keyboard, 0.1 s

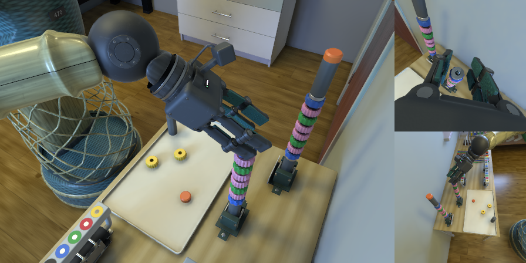R 81 333 287, 76 64 -8, -10 0 -100, 44. Camera 663, -1 75 66, 100 2 0

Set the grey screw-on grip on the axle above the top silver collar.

> a13 r1 w1
